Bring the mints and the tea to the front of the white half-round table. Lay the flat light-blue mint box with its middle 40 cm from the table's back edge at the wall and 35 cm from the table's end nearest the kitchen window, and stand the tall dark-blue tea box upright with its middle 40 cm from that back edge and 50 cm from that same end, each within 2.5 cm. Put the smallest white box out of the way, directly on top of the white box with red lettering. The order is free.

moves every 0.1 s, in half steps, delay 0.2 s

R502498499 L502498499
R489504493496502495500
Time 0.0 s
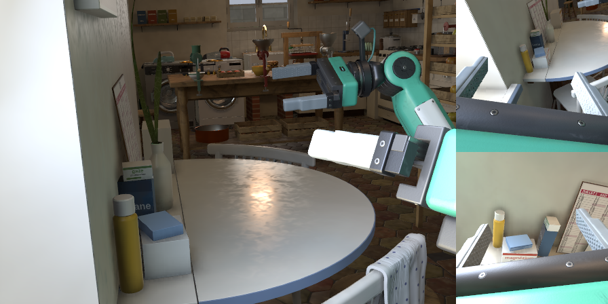C513 R523524480400506496494462592110e622596450 L529524347456507589583541538110e614581259

R470512483490504489500
R450522474480508482500
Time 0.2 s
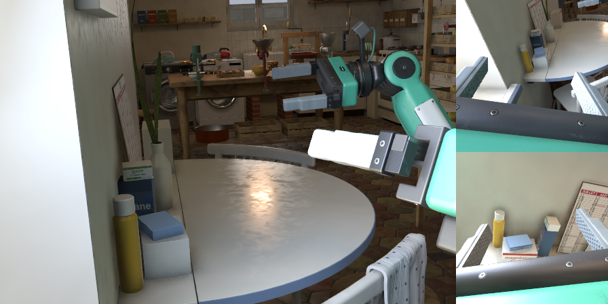C513 R523524480400507496494463593110e622596450 L529524347456507589583541538110e614581259

R436528466477510477500
R431532463478510474500
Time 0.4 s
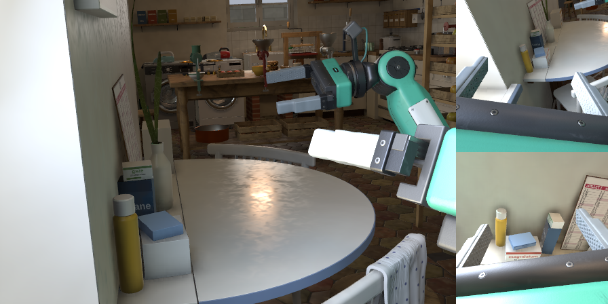C513 R517527477401514498494470595110e615596448 L529524347456507589583541538110e614581259

R430536466477510472500e408486446
R429540468477510472500e389476406
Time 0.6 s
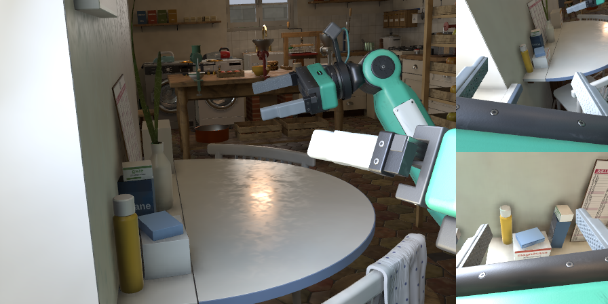C513 R511530474402520500495477597110e611596447 L529524346456507589583541538110e614581259

R424544468478508470500e388468396
R422552473482506468500e401460410
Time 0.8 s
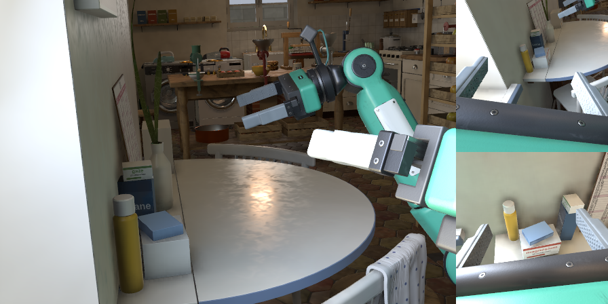C513 R502535470405533501497488599110e596593436 L529524347456507589583541538110e614581259

R423560481484502468500e425464451
R428570494489494470500
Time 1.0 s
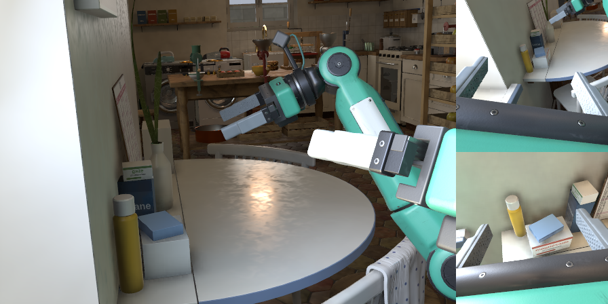C513 R495539467409541501498493600110e590591430 L529524346456507589583540538110e614581259

R435578513496486472500
R446580528502478476500
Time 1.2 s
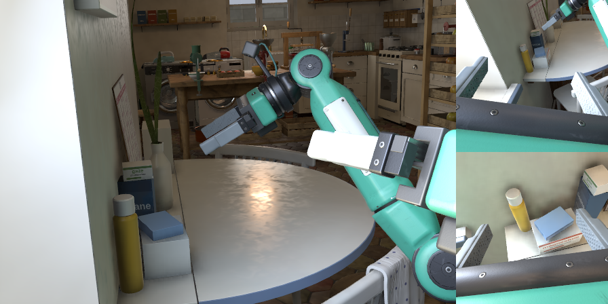C513 R487546465414551498497499600110e582587424 L529524346456507589583540538110e614581259

R460578536504470482500
R473568537504466488500
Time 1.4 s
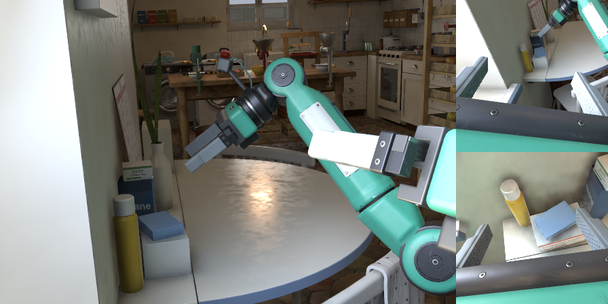C513 R480554467420560492491500600110e578585427 L529524346456507589583541538110e614581259

R480558537504466492500e500492577
R484548531502470495500e505492577
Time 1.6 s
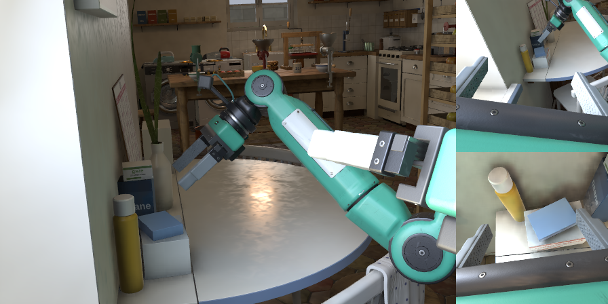C513 R475563471425565484479500598110e576584433 L529524346456507589583541538110e614581259

R491540527502474495500
R494528519501478496500
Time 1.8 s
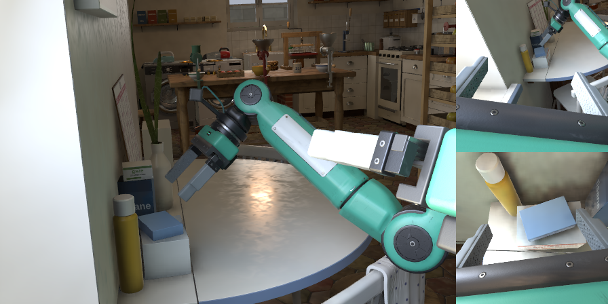C513 R473569474430567476467499595110e576583441 L529524346456507589583541538110e614581259

R495520515499484498500
R497512510500490500500
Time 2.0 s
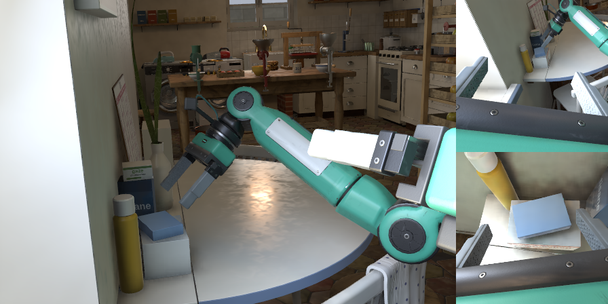C513 R472573477433569470459499591110e576582447 L529524347456507589583541538110e614581259

hold
hold
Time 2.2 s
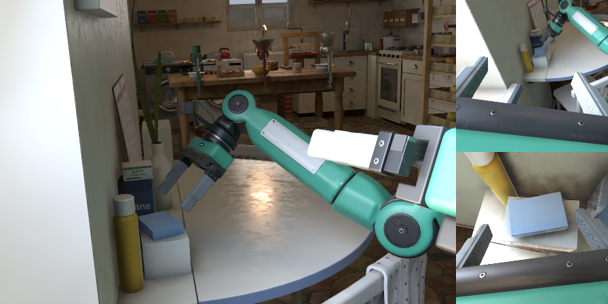C513 R471575478436569467454500589110e576581450 L529524347456507589583541538110e614581259

hold
hold
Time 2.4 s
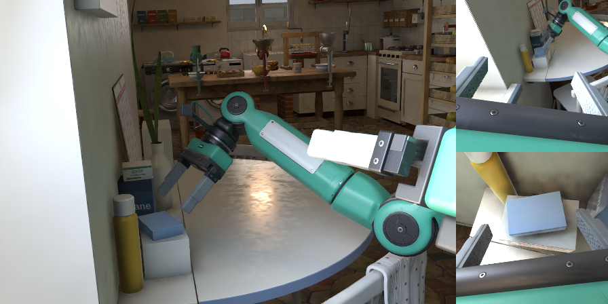C513 R471576479436569466453500588110e575580451 L529524347456507589583541538110e614581259

hold
hold
R501496497
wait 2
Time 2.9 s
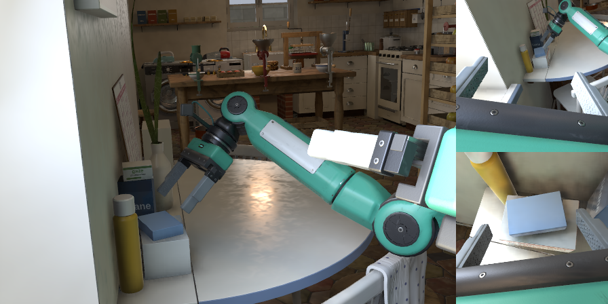C513 R471575479436569466453500588110e576581451 L529524347456507589583541538110e614581259

R502500499
R492510496499500498500
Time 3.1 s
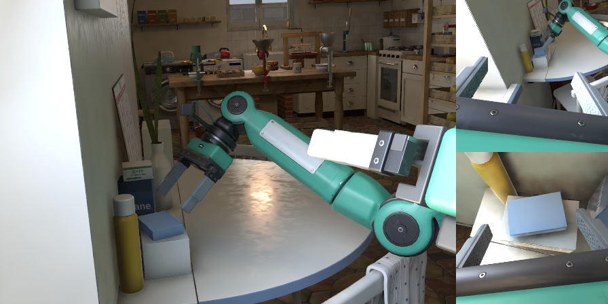C513 R471575479436569466453500588110e575581451 L529524347456507589583541538110e614581259

R480522492
R475526490
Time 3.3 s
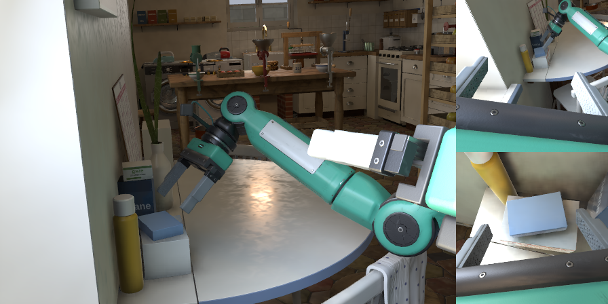C513 R470576478436569466453500588110e575580451 L529524347456507589583541538110e614581259

R477528489
R481524490
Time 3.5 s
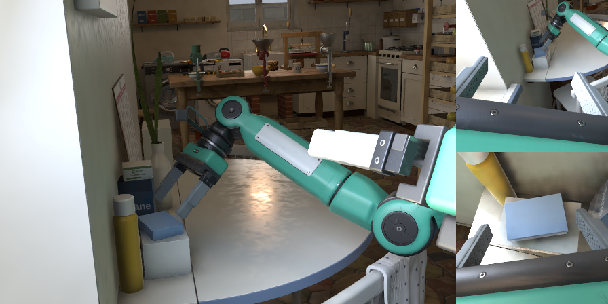C513 R468579478437569466453501588110e575580451 L529524347456507589583541538110e614581259

R486520490
R490514491
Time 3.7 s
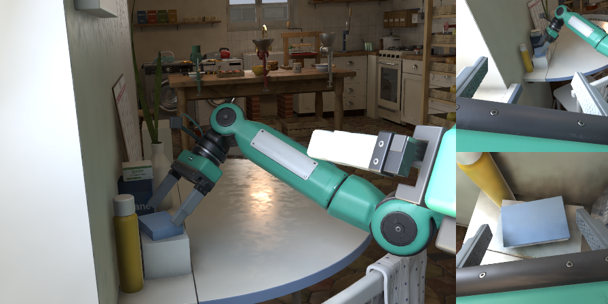C513 R465582477437569466453501588110e574580450 L529524347456507589583541538110e614581259

R493510494
R497504497502500499500
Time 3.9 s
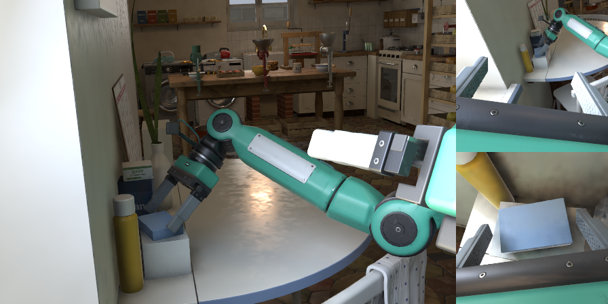C513 R464584476437569466453501588110e574580449 L529524347456507589583541538110e614581259

hold
hold
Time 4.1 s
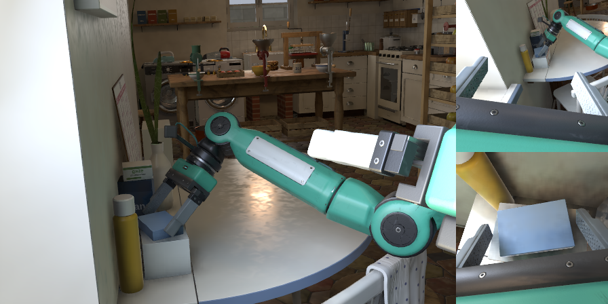C513 R463585475437570466453500588110e573580449 L529524347456507589583541538110e614581259

hold
hold
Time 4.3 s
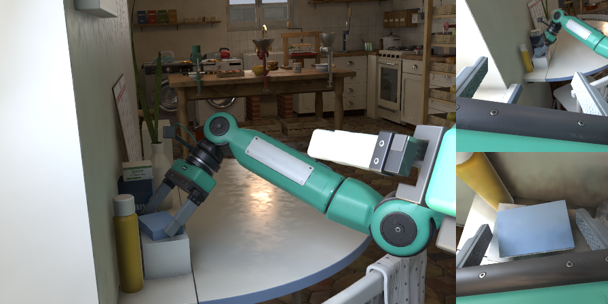C513 R463585475437570466453500588110e573580449 L529524347456507589583541538110e614581259

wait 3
R503496501500500500476
hold
hold
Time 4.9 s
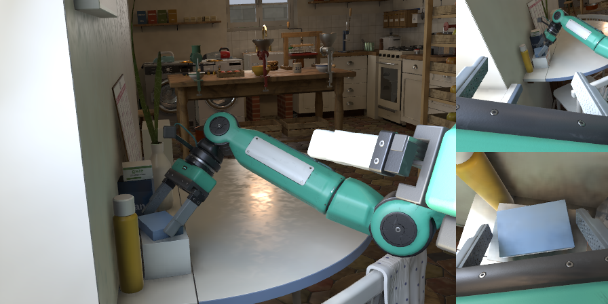C513 R463585475437570466453500588109e573580449 L529524347456507589583541538110e614581259

hold
hold
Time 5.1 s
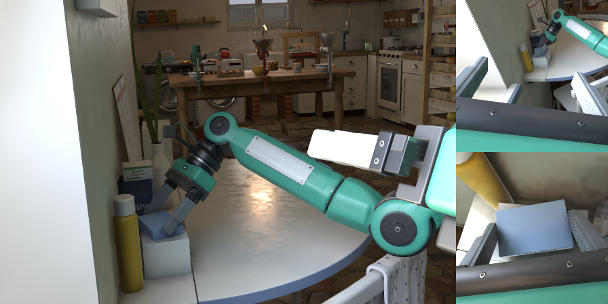C513 R463585476437570466453500588088e573579449 L529524347456507589583541538110e614581259

hold
R509474501
R522452507
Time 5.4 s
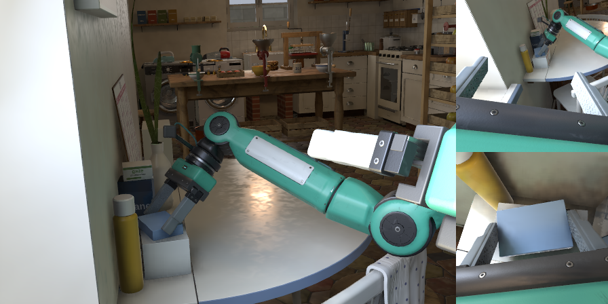C513 R463585476437570466453500588088e573579449 L529524347456507589583541538110e614581259

R547444523
R573454537500502500500
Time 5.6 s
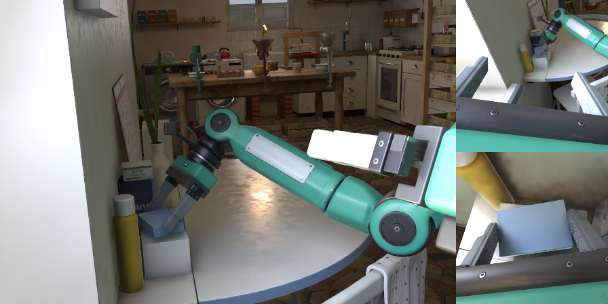C513 R465580476437570466453500588088e573579450 L529524347456507589583541538110e614581259

R584472548500512500500
R582488551500524500500e551530505
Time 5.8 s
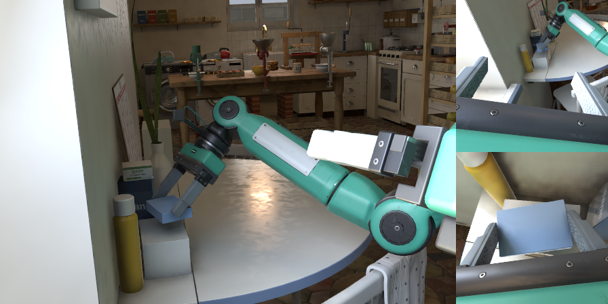C513 R469577479437570467453500589088e574580451 L529524346456507589583541538110e614581259

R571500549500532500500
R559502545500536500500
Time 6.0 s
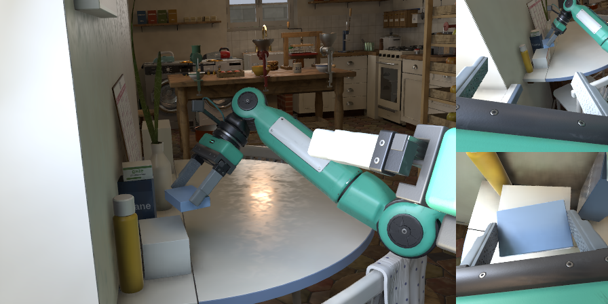C513 R478574484435570471459500591088e578582452 L529524347456507589583541538110e614581259

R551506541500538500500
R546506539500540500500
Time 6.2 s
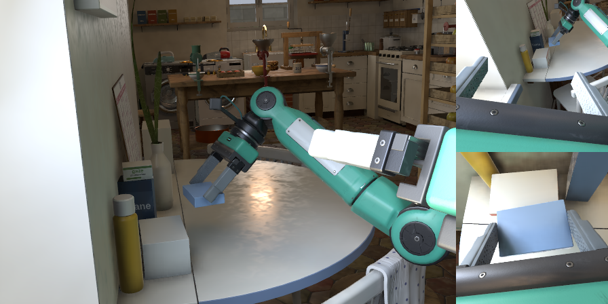C513 R485575489432570479470500595088e583585452 L529524347456507589583541538110e614581259

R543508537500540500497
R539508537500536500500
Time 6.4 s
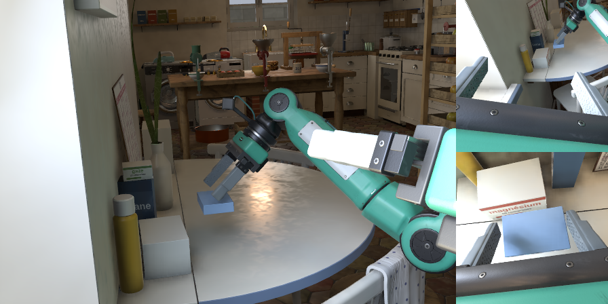C513 R490576494429570488484500599086e587588449 L529524347456507589583541538110e614581259

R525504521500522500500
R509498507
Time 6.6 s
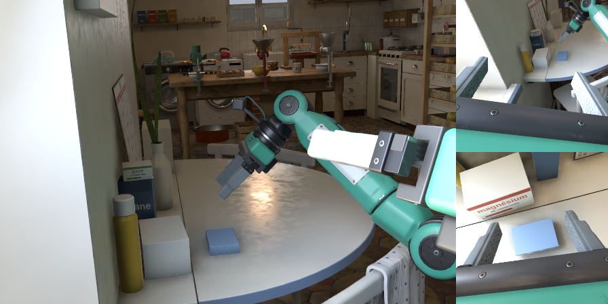C513 R495577498428570499498501600083e590590446 L529524347456507589583541538110e614581259

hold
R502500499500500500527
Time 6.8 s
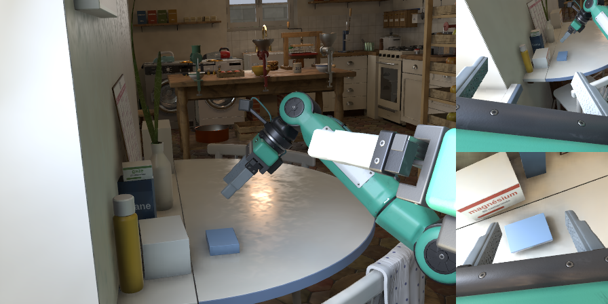C513 R497577500428569503505501600083e591591443 L529524347456507589583541538110e614581259

R502516493500494500500
R499540485500486500500
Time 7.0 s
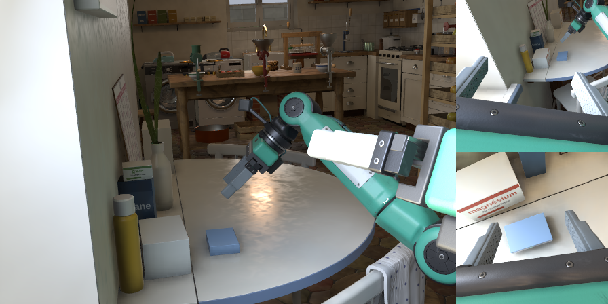C513 R496577500428570503505501600087e591591443 L529524347456507589583541538110e614581259

R494560479502480499500
R492572477501476497500
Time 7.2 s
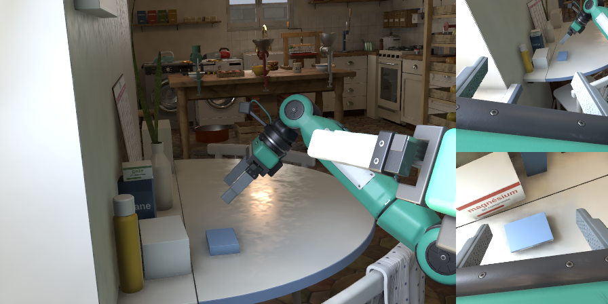C513 R496579499428570501502501600110e592591443 L529524347456507589583541538110e614581259

R491568480499480498500
R489562487500490500500
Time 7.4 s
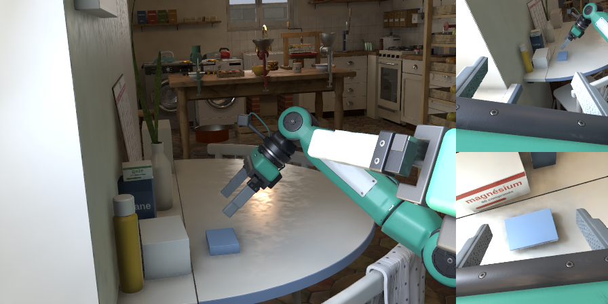C513 R495587497429570496494500600110e594592443 L529524347456507589583541538110e614581259

R488550491e511504496
R490538495e508502497
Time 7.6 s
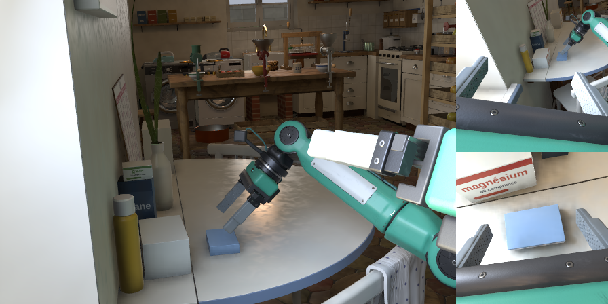C513 R494596495430570491487500599110e597593442 L529524347456507589583541538110e614581259

R493528498500500500500
R496522499
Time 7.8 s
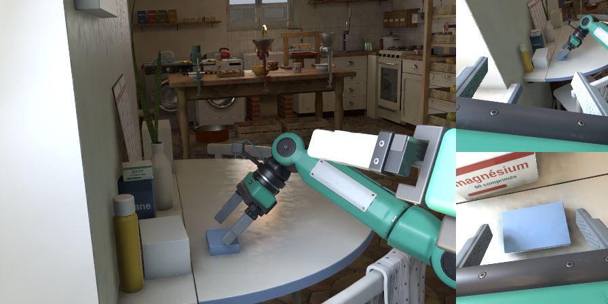C513 R492600494430570491487500599110e598593442 L529524346456507589583541538110e614581259

R497512499
hold
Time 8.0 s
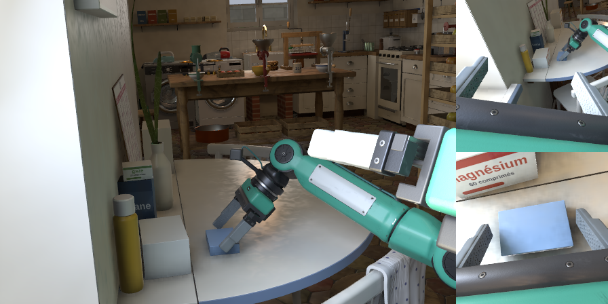C513 R492603494430570491487500599110e598593442 L529524347456507589583541538110e614581259

hold
hold
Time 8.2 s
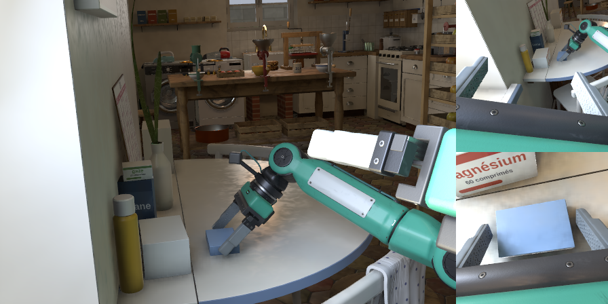C513 R491603494430570491487500599110e598593441 L529524347456507589583541538110e614581259

R502496499500500500476
hold
hold
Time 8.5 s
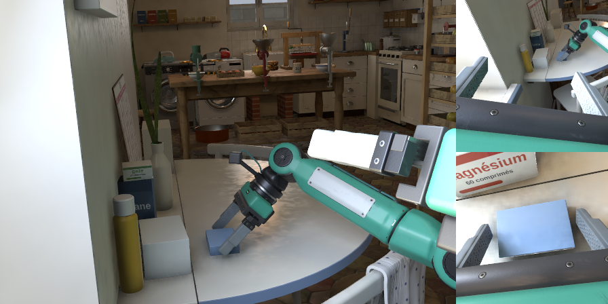C513 R491603494430571491487500599104e598593441 L529524347456507589583541538110e614581259

hold
hold
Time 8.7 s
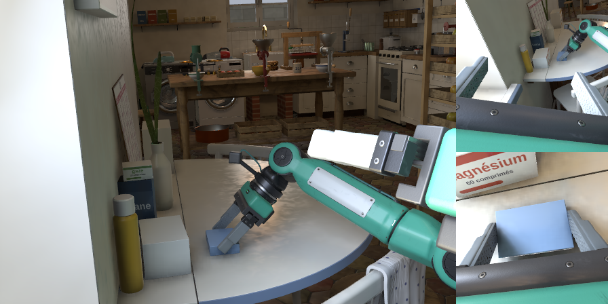C513 R491603494430571491487500599088e598593441 L529524347456507589583541538110e614581259

hold
R506474504
R514452510
R538452533500504500500
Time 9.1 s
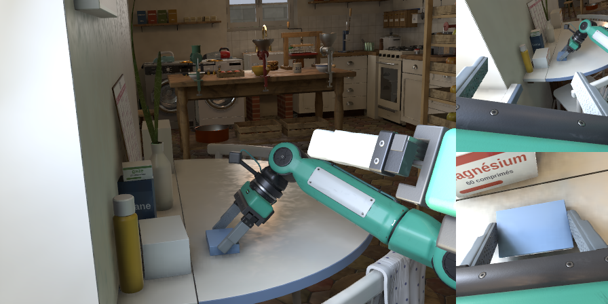C513 R491603494430571491487500599088e598593441 L529524347456507589583541538110e614581259

R563466556500510500500
R577480572500522500500
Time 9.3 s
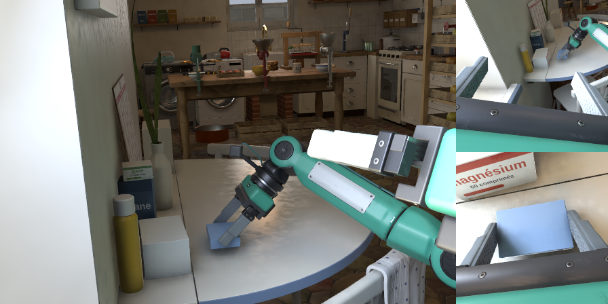C513 R493597495430571491487500599088e598593443 L529524347456507589583541538110e614581259

R577490572500532500500
R572496568500538500500e528510490
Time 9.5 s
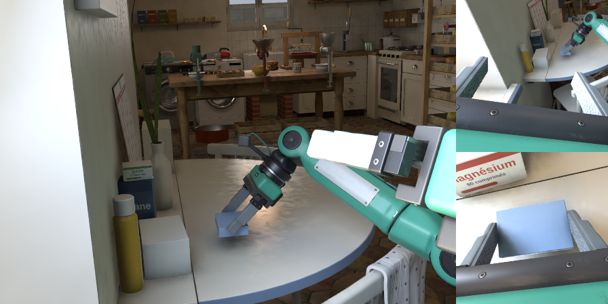C513 R499595501429571493491500600088e599593445 L529524346456507589583541538110e614581259

R566496563500538500500
R564496564500538500500
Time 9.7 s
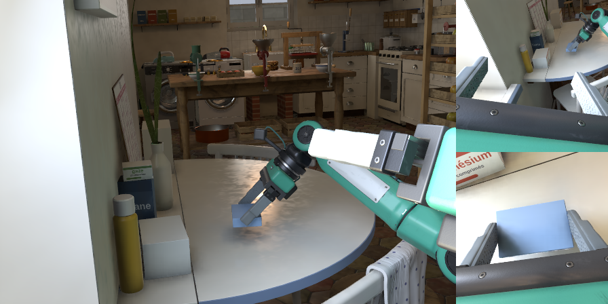C513 R507594509429571501502500600088e602594445 L529524347456507589583541538110e614581259

R566498565502540499500
R570498564502538499500
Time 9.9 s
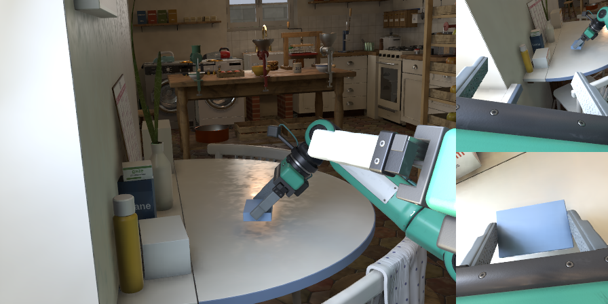C513 R515594517430571513519501598088e606595443 L529524346456507589583541538110e614581259

R572498563500534500500e512504498
R564504558501526502500e517504506
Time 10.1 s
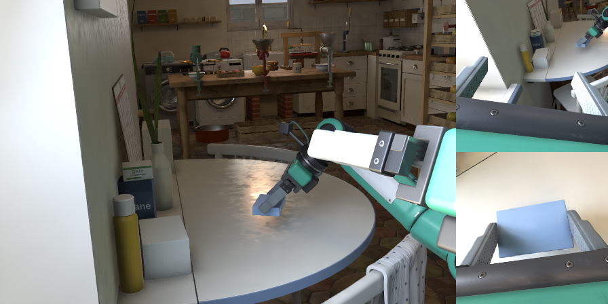C513 R520594522432571521530500595088e606595442 L529524347456507589583541538110e614581259

R549516546502516499500
R531526527
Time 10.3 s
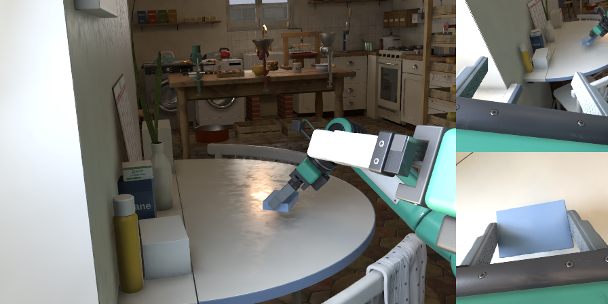C513 R529594531436570531544501590088e608596442 L529524346456507589583541538110e613581259

R514528510
R505518502
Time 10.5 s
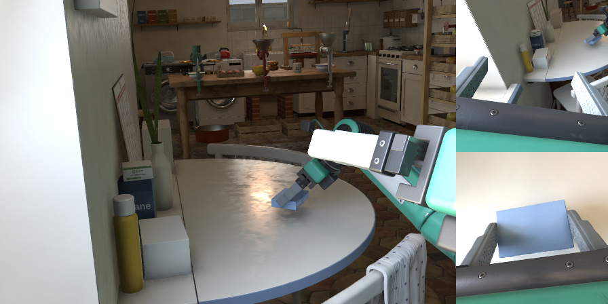C513 R533596534437570534548500588088e609596442 L529524347456507589583541538110e613581259

R502504499
hold
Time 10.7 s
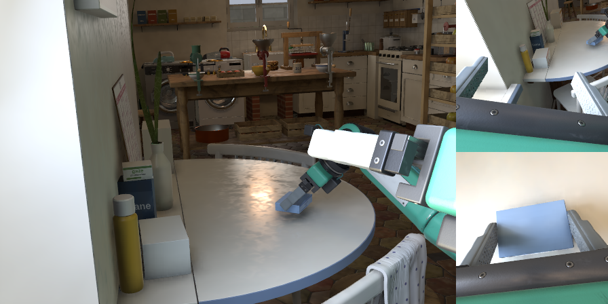C513 R535599536438571534548500588088e611596442 L529524347456507589583541538110e613581259

hold
R502510499
R502520499
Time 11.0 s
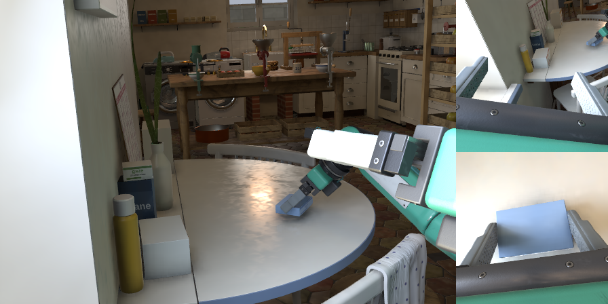C513 R535600536438571534548500588088e611597442 L529524347456507589583541538110e613581259

R502520499
R502512499
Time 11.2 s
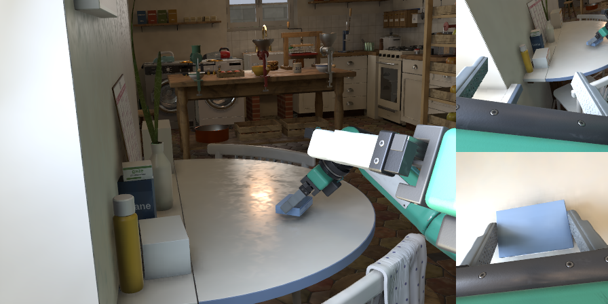C513 R535601536438571534548500588088e611597441 L529524347456507589583541538110e613581259

hold
R501502497
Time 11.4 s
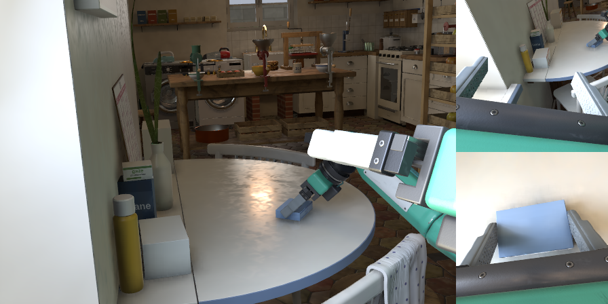C513 R535603536438571534548500588088e611597441 L529524347456507589583541538110e613581259

hold
hold
